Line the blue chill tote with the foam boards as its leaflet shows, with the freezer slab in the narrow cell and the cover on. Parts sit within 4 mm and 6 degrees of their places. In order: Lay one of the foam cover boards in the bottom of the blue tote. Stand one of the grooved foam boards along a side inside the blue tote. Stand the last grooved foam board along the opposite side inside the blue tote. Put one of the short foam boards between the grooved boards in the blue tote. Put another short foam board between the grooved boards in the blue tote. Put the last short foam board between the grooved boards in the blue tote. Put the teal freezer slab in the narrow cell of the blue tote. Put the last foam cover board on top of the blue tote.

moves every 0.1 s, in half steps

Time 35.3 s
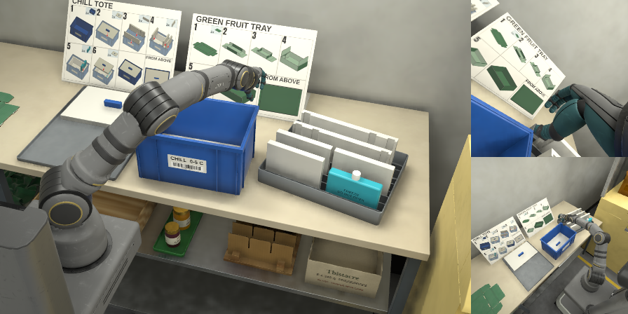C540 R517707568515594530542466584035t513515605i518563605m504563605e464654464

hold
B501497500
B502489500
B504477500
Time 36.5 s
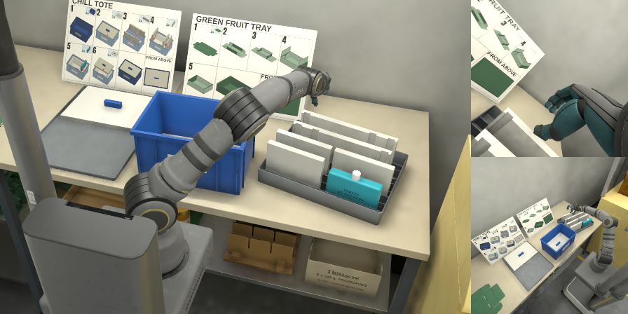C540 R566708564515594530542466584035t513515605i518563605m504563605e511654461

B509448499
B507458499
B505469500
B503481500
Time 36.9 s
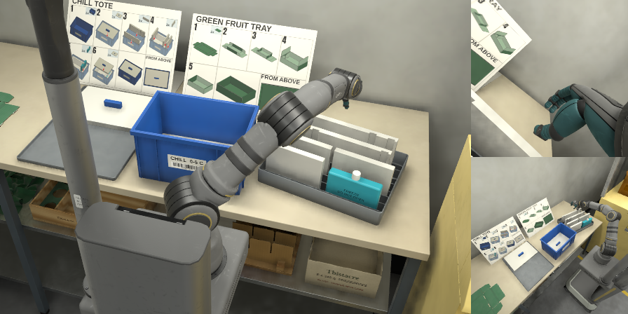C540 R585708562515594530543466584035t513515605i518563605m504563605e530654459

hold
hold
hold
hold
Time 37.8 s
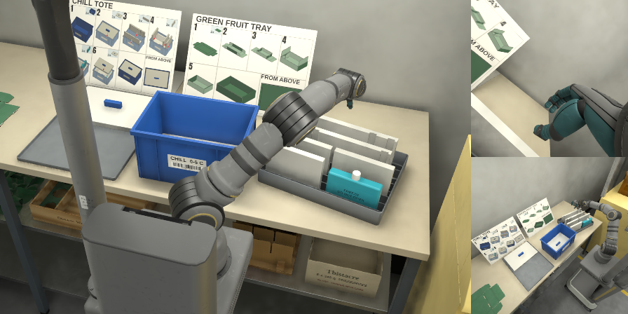C540 R586708562515594530543466584035t513515605i518563605m504563605e532654459

R497564501
R497582501
R497588501
R499584502
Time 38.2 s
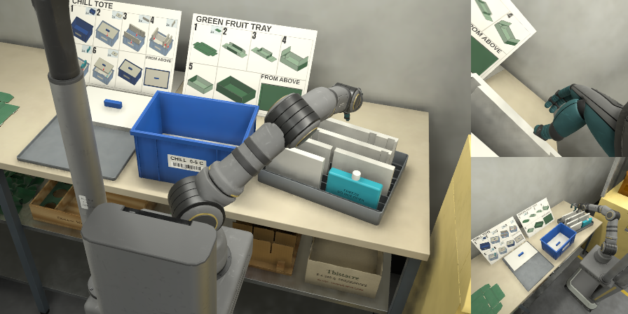C540 R586720562515594530543466584035t513515605i518563605m504563605e533657462

R500568500
R500554500
R500538500
R499528502
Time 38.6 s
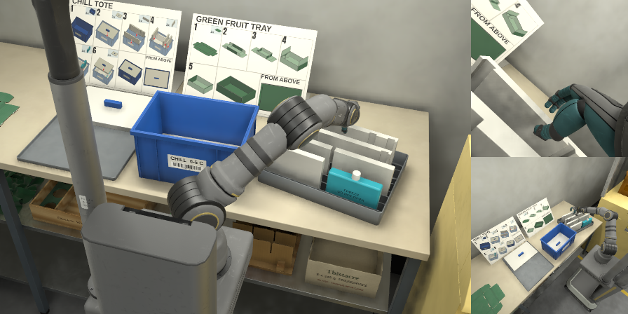C540 R586730563515594530542466584035t513515605i518563605m504563605e535660464

R500516500
hold
hold
hold
Rt501507500i500494500m500494500
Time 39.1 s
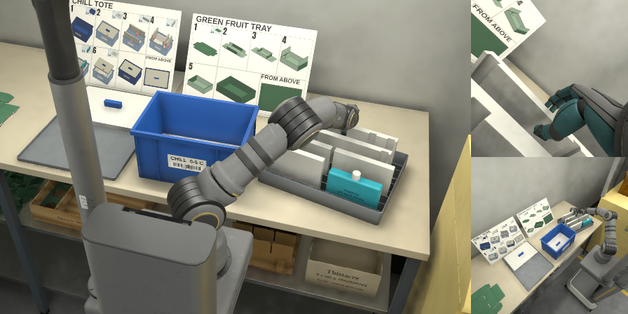C540 R586732562515594530543466584035t513515605i518563605m504563605e535661465

Rt500510500i501495501m499495501
Rt502516498i501490498m500490497
Rt502516497i500490497m500490496
Rt502516496i500490497m501490496
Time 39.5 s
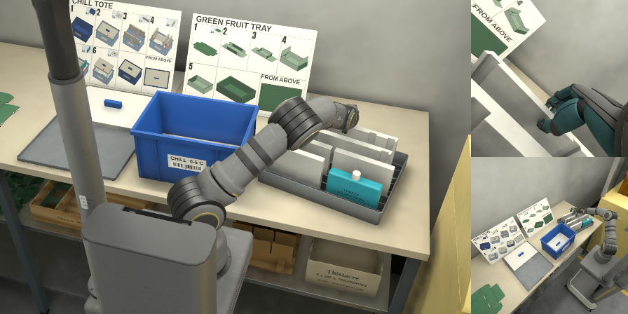C540 R586732562515594530543466584016t514527604i519555604m503555604e535661465

Rt502517495i499490497m501491496
Rt501517495m501491496
Rt500518494i499490497
Rm500491496
hold
Rt501518494
R500500500501500498500
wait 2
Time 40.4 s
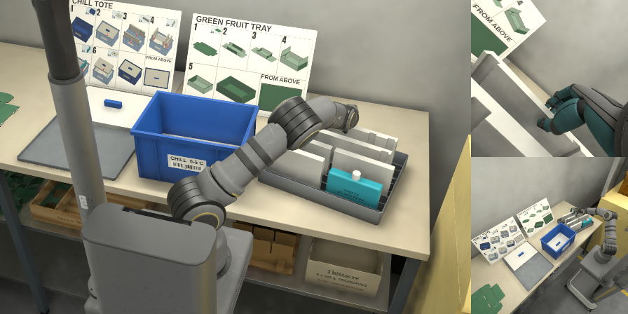C540 R586732562515594530542466584014t513527605i519554604m504554603e535660465

hold
R501488503
R501474503
R502452501
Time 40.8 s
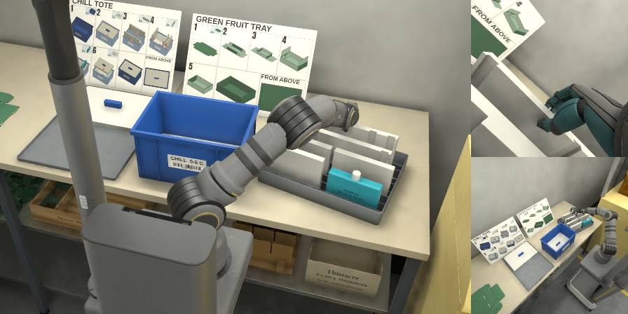C540 R586730563516594530542466584014t513527605i519554604m504554603e535660465

R500430500
R500402500
R499378502
R500364500
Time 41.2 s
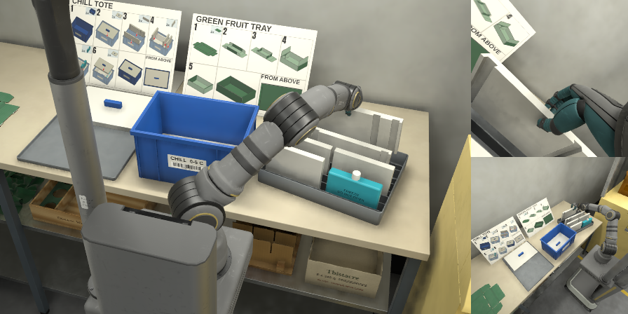C540 R586714563516594530542466584014t513527605i519553604m504553603e532656461

R500356500
R497354501
R491356499
R461374502497496501500
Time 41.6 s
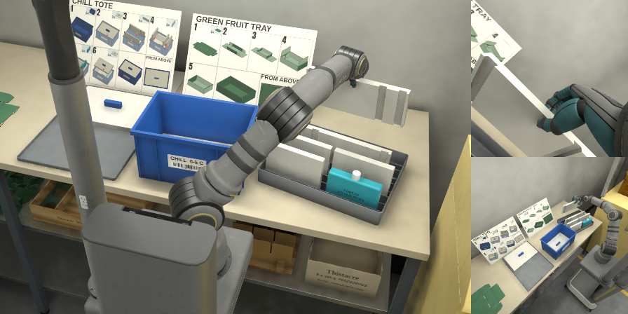C540 R585690562516594530542466584013t513527605i519553604m504553603e529651458

R424398505497494501500
R383436508495492501500
R357466509493490500500e428448480
R343488508490490501500
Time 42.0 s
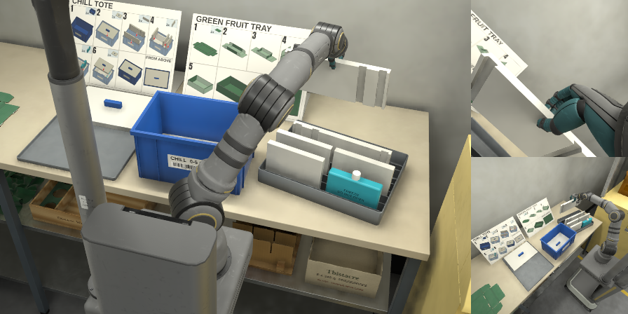C540 R566679563514595528538468587013t513527605i519553604m504553603e520643456

R340496508490490501500
R340498508490490501500
R338498509490488501500
R338498509490488501500
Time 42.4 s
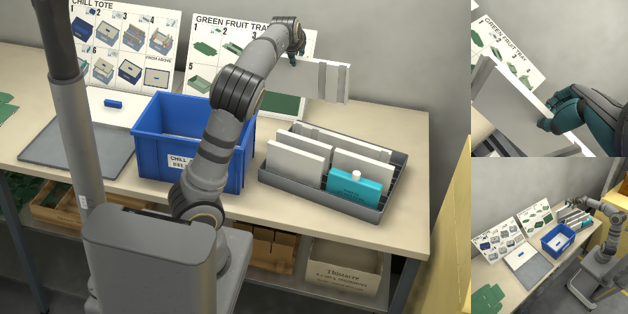C540 R540679564513596524533473590013t513526605i519553604m504553603e506637454

R338498509490488501500
R340498508490488501500
R340498508493488500500
R340498508493488500500
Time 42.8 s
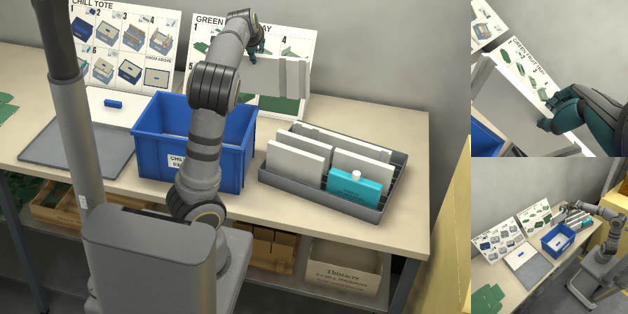C540 R513679565511597520527477594013t513526605i519553604m504553603e495634453

R339500510491490499500
R339500510491490499500
R349504509491490499500
R379514506493490500500e508508529
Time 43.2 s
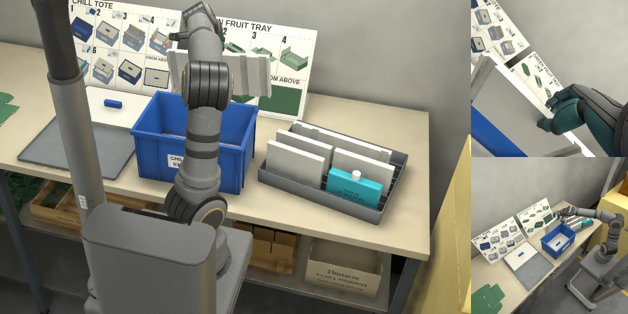C540 R487679567511598516521482596013t513526605i519553604m504553603e492634455

R415522505
R456520504
hold
hold
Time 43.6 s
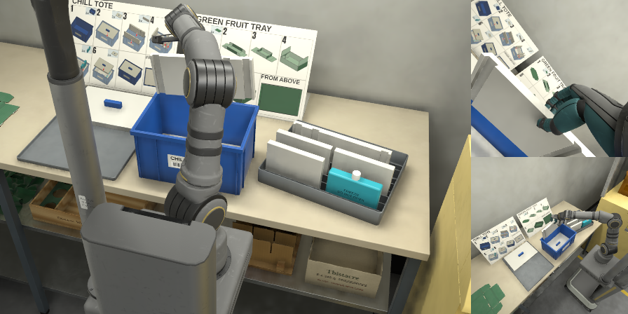C540 R479682567511598515519483597013t513526605i519553604m504553603e493635459

hold
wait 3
R504500500
hold
hold
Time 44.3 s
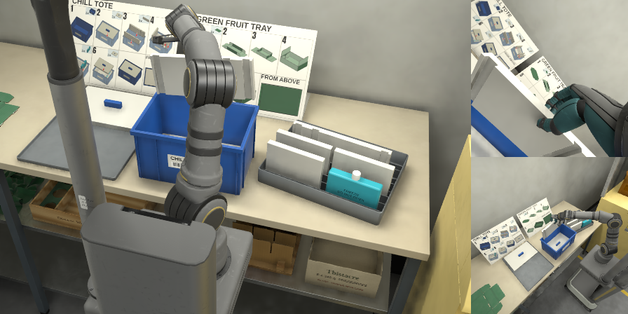C540 R479682567510598515519483597013t513526605i519553604m504553603e493635459

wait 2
R503504502501500503500
R502512504502498504500
R504520505501498505500
R504526505501498505500
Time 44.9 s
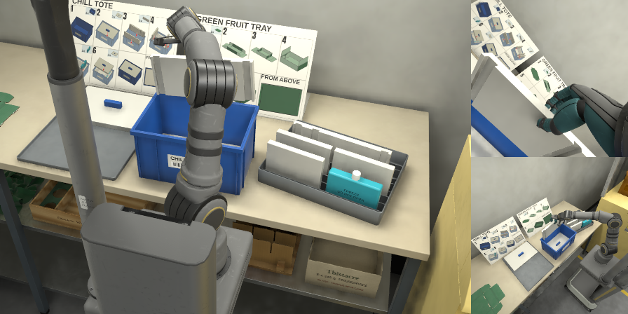C540 R479684567509598516519483597013t513526605i519553604m504553603e494635459

R502530504
R501532503501500503500
R499530502
R497530501
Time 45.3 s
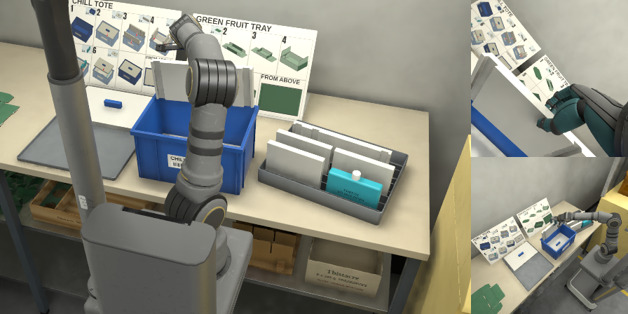C540 R479689568507598516519483597013t513526605i519553604m504553603e494636460

R502532501502500504500
R507538500502500508500
R514546499503500511500
R516554500503500511500
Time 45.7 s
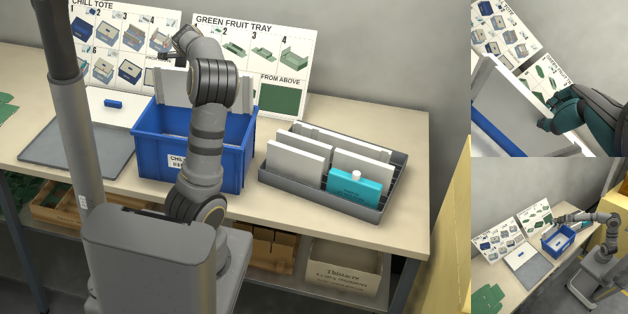C540 R480695568504599517520483597013t513526605i519553604m504553603e495636460

R514564504502500508500
R509574508
R505578510
R504576512503500499500
